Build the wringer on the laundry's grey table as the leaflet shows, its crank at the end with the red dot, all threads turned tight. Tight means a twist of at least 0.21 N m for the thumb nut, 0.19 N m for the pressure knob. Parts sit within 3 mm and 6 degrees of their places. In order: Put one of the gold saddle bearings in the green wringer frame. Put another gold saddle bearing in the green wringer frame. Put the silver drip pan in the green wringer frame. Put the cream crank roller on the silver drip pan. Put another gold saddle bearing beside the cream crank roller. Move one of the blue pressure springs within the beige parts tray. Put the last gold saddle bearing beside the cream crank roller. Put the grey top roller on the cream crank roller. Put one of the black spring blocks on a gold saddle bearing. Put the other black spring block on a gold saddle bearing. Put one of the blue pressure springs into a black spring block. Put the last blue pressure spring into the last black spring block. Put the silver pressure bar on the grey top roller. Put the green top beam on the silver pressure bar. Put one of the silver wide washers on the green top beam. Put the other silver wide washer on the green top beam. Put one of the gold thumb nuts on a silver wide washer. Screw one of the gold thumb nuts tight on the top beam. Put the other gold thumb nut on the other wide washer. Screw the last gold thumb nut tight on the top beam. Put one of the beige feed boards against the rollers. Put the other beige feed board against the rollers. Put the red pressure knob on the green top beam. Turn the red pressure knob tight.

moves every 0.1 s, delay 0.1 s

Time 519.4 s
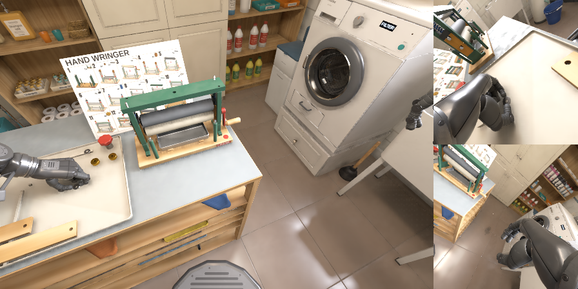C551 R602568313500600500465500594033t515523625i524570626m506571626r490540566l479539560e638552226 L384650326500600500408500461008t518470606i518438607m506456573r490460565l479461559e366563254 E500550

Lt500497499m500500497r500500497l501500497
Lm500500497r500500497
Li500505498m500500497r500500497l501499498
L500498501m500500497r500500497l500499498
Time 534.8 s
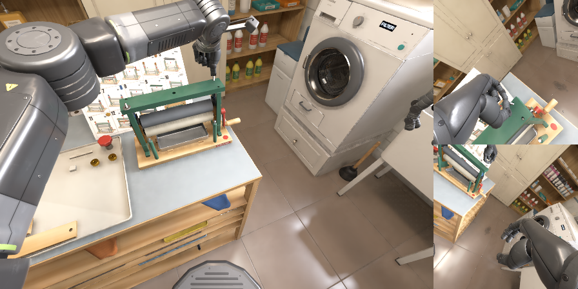C551 R602569313500600500465500594033t515523625i524570626m506571626r490540566l479539560e638552226 L497586394500600500511500401000t518460607i519448608m506456574r490460566l478461559e441538315 E500550

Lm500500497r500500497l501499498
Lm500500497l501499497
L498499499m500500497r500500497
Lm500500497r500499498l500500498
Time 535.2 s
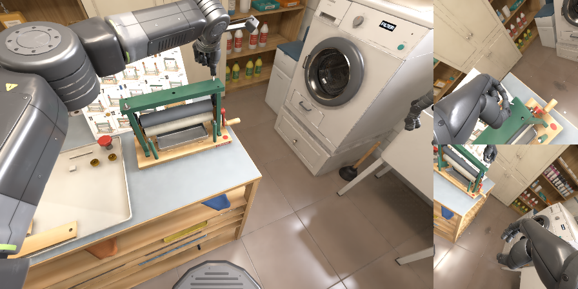C551 R602569313500600500465500594033t515523625i524570626m506571626r490540566l479539560e637552226 L497586394500600500511500401000t517460606i520449608m506456571r490460563l479460557e441538314 E500550

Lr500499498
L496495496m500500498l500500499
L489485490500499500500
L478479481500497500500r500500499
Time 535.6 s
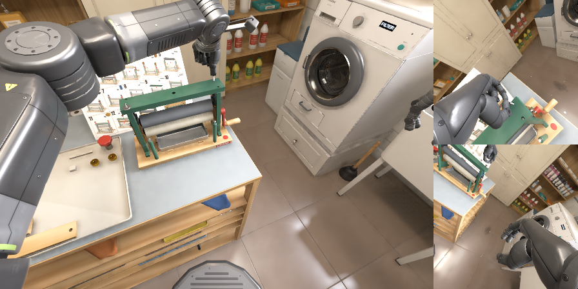C551 R602569313500600500465500594033t515523625i524570626m506571626r490540566l479539560e637552226 L497586393500600500511500401000t517460606i520449608m506456569r490459561l479460555e441537314 E500550

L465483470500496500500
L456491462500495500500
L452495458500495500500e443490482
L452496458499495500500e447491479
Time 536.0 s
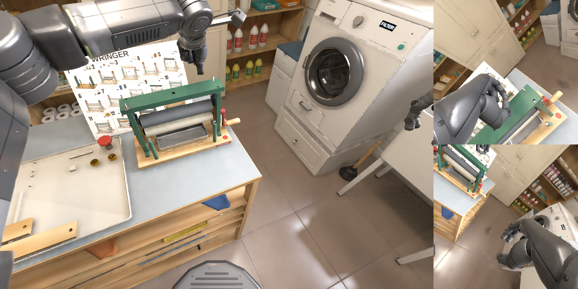C551 R601569313500600500465500594033t515523625i524570626m506571626r490540566l479539560e637552226 L486580383500600500516500401000t517460606i520449608m506456568r490459561l478460555e425533311 E500550

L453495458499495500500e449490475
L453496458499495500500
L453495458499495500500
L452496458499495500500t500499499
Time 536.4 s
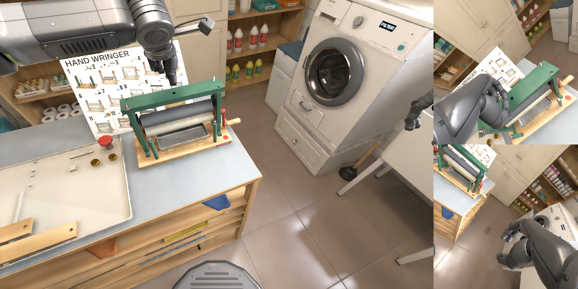C551 R602569313500600500465500594033t515523625i524570626m506571626r490540566l479539560e638552226 L468578368500600501523501403000t517460606i520449608m506456568r490459561l478460555e404530302 E500550

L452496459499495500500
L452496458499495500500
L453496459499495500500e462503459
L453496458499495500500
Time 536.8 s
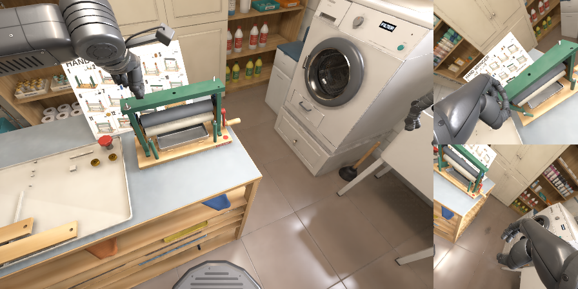C551 R602569313500600500465500594033t515523625i524570626m506571626r490540566l479539560e638552226 L448577350501600501530501405000t517461606i520449608m507456568r490459561l478460555e383531284 E500550

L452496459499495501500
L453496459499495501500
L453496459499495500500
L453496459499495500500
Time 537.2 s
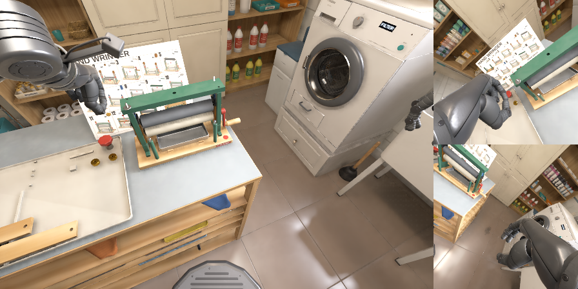C551 R602569313500600500465500594033t515523625i524570626m506571626r490540566l479539560e638552226 L432575336500600501535501406000t517461606i520449608m506456568r490459561l478460555e373535270 E500550

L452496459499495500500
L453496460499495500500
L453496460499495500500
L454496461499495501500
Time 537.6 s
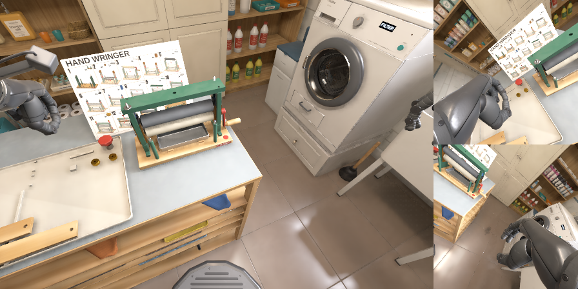C551 R602569313500600500465500594033t515523625i524570626m506571626r490540566l479539560e638552226 L414574319501600501542501409000t517461606i520449608m506456568r490459561l478460555e364545248 E500550

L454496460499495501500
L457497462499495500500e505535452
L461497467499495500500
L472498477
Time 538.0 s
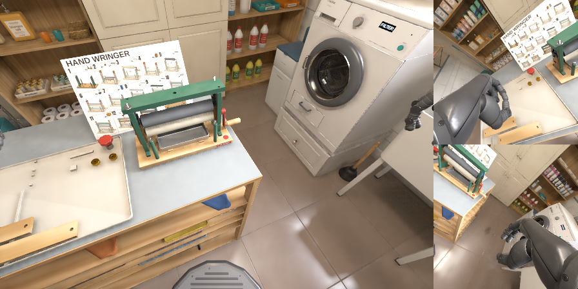C551 R602569313500600500465500594033t515523625i524570626m506571626r490540566l479539560e638552226 L397572304500600501548501412000t517461606i520449608m506456568r490459561l478460555e364558226 E500550

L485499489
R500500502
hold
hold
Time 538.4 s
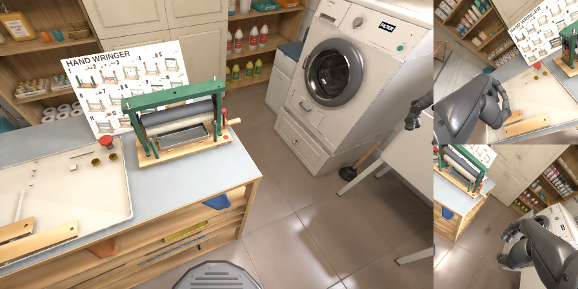C551 R602569314500600500465500594033t515523625i524570626m506571626r490540566l479539560e638552227 L389572297500600500550500413000t517461606i520449608m507456568r490459561l478460555e366564219 E500550

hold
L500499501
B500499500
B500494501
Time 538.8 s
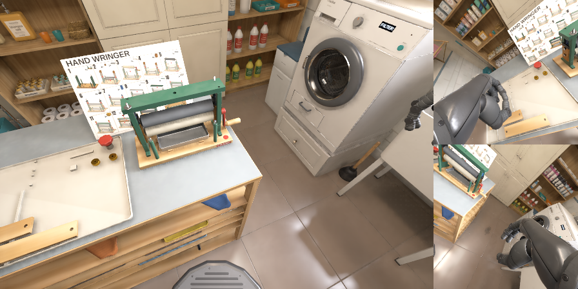C551 R602569313500600500465500594033t515523625i524570626m506571626r490540566l479539560e638552226 L389572297500600500550500413000t517461606i520449608m506456568r490459561l478460555e365564219 E500550

B499487501
B499478502
B498471502
B498464503
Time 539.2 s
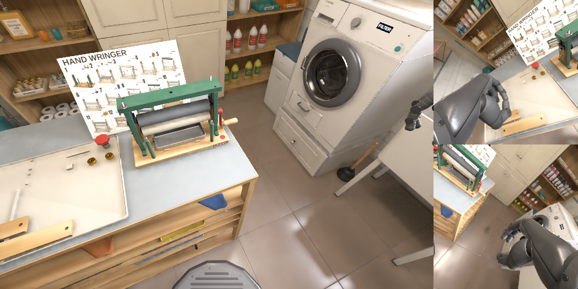C551 R603568313501600500465500594033t515523625i524570626m506571626r490540566l479539560e638552226 L390572297501600500550500413000t517461606i520449608m507456568r490459561l478460555e365564219 E500550

B498457503
B498451504
B497446505
B497442505
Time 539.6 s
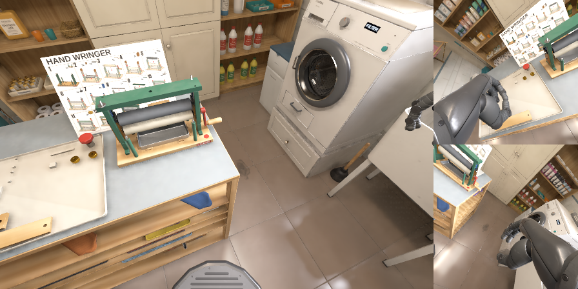C551 R602569313500600500465500594033t515523625i524570626m506571626r490540566l479539560e639552226 L389572297500600500550500413000t517461606i520449608m506456568r490459561l478460555e366564219 E500550

Lt501497499 B497437505
B497434506
B496431506
Lt500498499 B496430506
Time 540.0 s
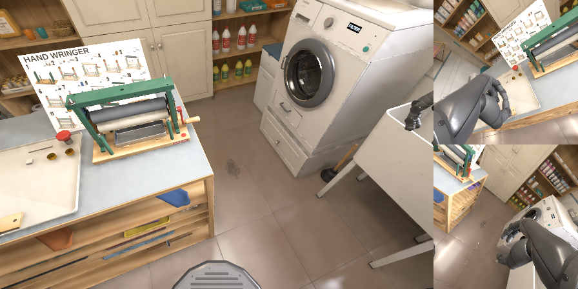C551 R602569313500600500465500594033t515523625i524570626m506571626r490540566l479539560e635552226 L389572297500600500550500413000t518460606i520449608m506456568r490459561l478460555e362564220 E500550

B496429506
Lt500499499 B497431506
B497431506
B497434506
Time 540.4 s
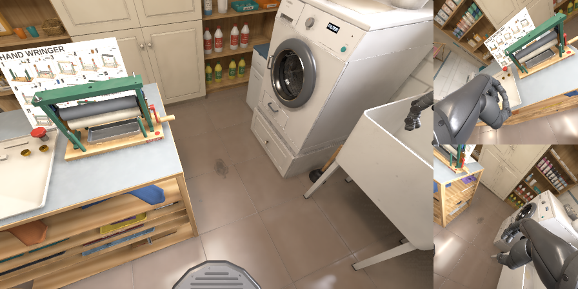C551 R602569313500600500465500594033t515523625i524570626m506571626r490540566l479539560e634552226 L389572297500600500550500413000t517461606i520449608m507456568r490459561l478460555e362564219 E500550

B496436506
B497441505
B497444504
B498449504
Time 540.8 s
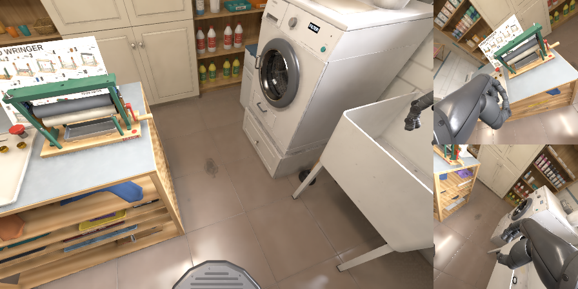C551 R602569313500600500465500594033t515523625i524570626m506571626r490540566l479539560e635552226 L389572297500600500550500413000t517461606i520449607m506456568r490459561l478460555e362564219 E500550

B497456504
B498462503
B498469502
B499477502
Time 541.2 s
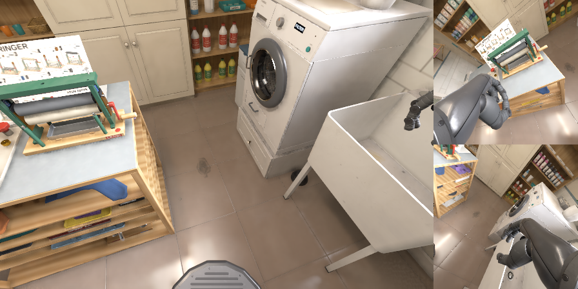C551 R601569313500600500465500594033t515523625i524570626m506571626r490540566l479539560e636552227 L389572297500600500550500413000t517461606i520449607m507456568r490459561l478460555e363564219 E500550

B499485502
B500492501
hold
hold
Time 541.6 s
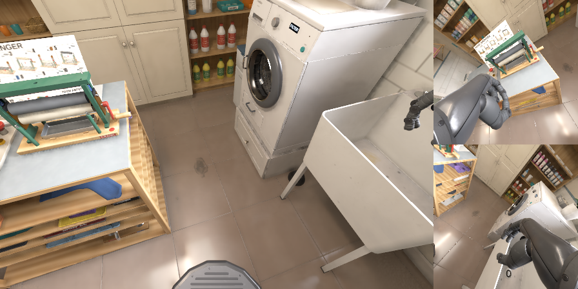C551 R601569313500600500465500594033t515523625i524570626m506571626r490540566l479539560e637552227 L389572297500600500550500413000t517461606i520449607m506456568r490459561l478460555e364564219 E500550

hold
hold
hold
hold
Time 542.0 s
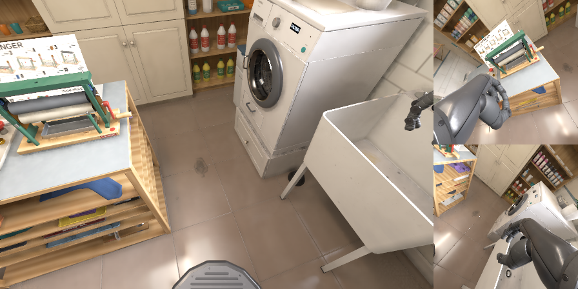C551 R602569313500600500465500594033t515523625i524570626m506571626r490540566l479539560e638552226 L389572297500600500550500413000t517461606i520449607m507456568r490459561l478460555e366564219 E500550

R500500504
R498499508501499499500
R497498515502499498500
R496498522503498497500
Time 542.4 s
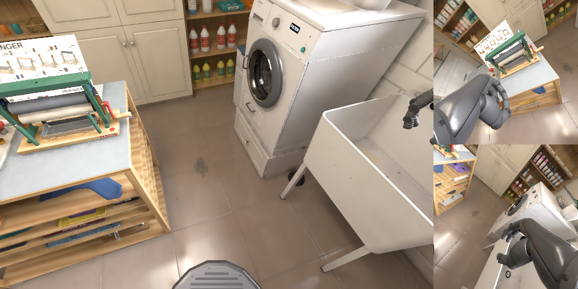C551 R602569315501600501464500593033t515523625i524570626m506571626r490540566l479539560e638552227 L389572297500600500550500413000t517461606i520449607m506456568r490459561l478460555e365564219 E500550

R495499529503497496500
R491500535504496495500
R487500541506496495500
R482502546507495496500
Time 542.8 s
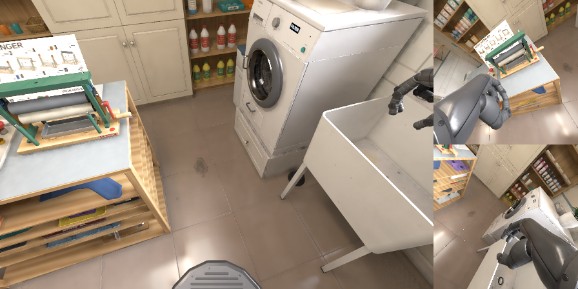C551 R599568327506600506460497592033t515523625i524570626m506571626r490540566l479539560e638550236 L389572297500600500550500413000t517461606i520449607m506456568r490459561l478460555e365564219 E500550

R477504551508494497500e494503544 Le501500500
R471508554508493498500e491508548
R464513556509493499500e486516552
R459516557509493500500e482521553
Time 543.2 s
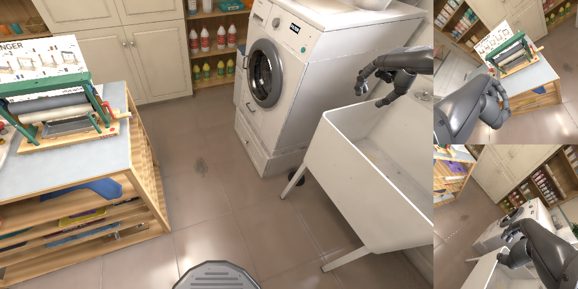C551 R590571346509598516453490588033t515523625i524570626m506571626r490540566l479539560e636551254 L389572297500600500550500413000t517461606i520449607m506456568r490459561l478460555e365564219 E500550

R452521556509492502500e478527552
R447526554509492504500e472533551
R443531550509493506500e468540546
R440536545508494508500e463546541
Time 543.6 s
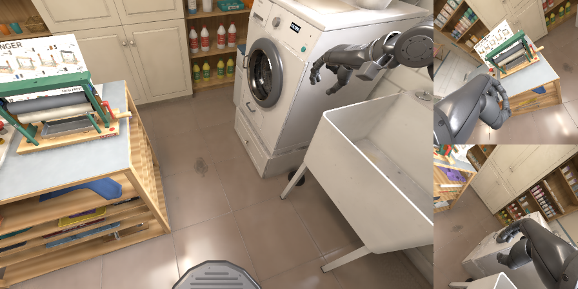C551 R571579368504596527444479581033t515523625i524570626m506571626r490540566l479539560e628560274 L389572297500600500550500413000t517461606i520449607m506456568r490459561l478460555e365564219 E500550

R438541539507495509500e459550534
R438544532506497510500e455553527
R439547526505498511500e452555519
R441549519503499512500e450556511
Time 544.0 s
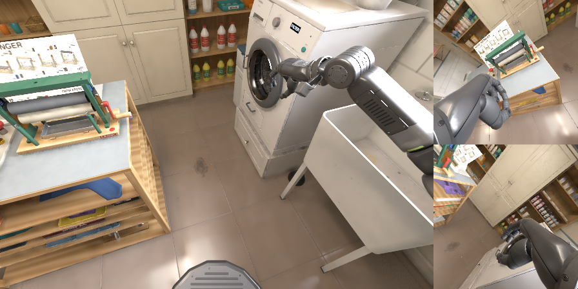C551 R546595383490593535443466575033t515523625i524570626m506571626r490540566l479539560e612579288 L389572297500600500550500413000t517461606i520449607m506456568r490459561l478460555e366564218 E500550

R444550513502500512500e449553503
R447551506500502511500e449551497
R451550501499503510500e450546491
R455549496498503510500e452542487
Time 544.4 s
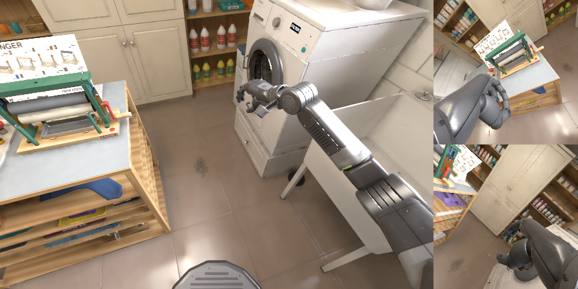C551 R524615387476590536449457575033t515523625i524570626m506571626r490540566l479539560e593599291 L389572297500600500550500413000t517461606i520449607m507456568r490459561l478460555e366564218 E500550

R459546493498503509500e455536483
R463544491497503508500e458531482
R467538489497504507500e462525482
R472533489497503506500e467520483
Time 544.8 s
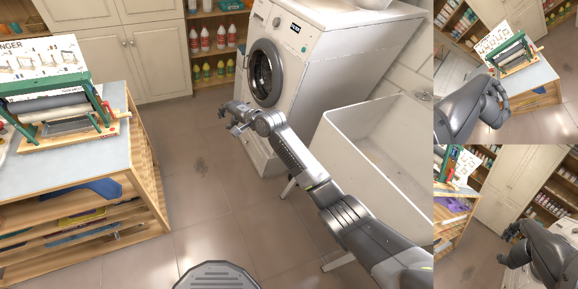C551 R507632385467588533458455578033t515523625i524570626m506571626r490540566l479539560e575613285 L389572297500600500550500413000t517461606i520449607m506456568r490459561l478460555e366564218 E500550

R477526489498503504500e473516485
R483521490498502503500e479512488
R488514493498502502500e485508491
R494508496e490504495
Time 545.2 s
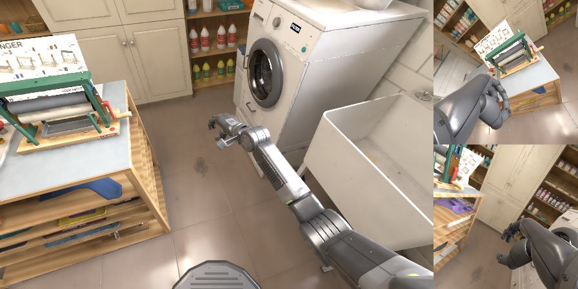C551 R498642381463587532463455581033t515523625i524570626m506571626r490540566l479539560e565620279 L390572297500600500550500413000t517461606i520449607m506456568r490459561l478460555e366564219 E500550

R498504498499500501500
hold
hold
hold
